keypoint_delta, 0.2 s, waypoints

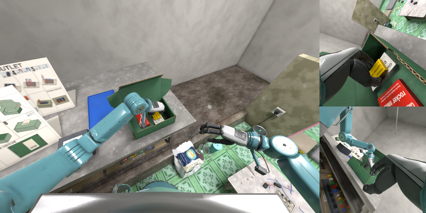R 204 440 198, -61 74 29, -67 -67 32, 50, tips 15 14 124, 21 79 126, 4 80 125. L -24 505 368, -14 94 30, -90 0 -44, 42, tips 15 -17 124, 21 -74 126, 3 -74 125. Base. Head 0 50. Camera 1392, 0 77 64, 100 0 0

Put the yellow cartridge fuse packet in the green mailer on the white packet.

R501501501503503498497496501t500500500i500501500m500500500 L500470500492500496508500504t500504500i500494500m500495500 B500499500
